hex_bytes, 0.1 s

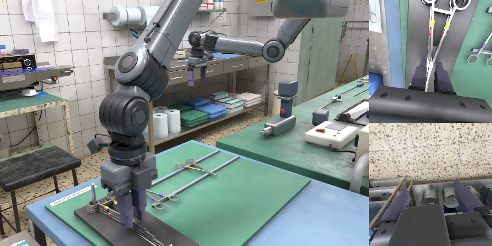R 60 305 1583, 0 100 0, 62 0 78, 94. L -105 367 538, 0 100 0, 71 0 71, 20. Base. Camera 1278, 0 31 95, 100 1 0

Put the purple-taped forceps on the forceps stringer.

80080080080080080000081B81B767800800800C8C800800800
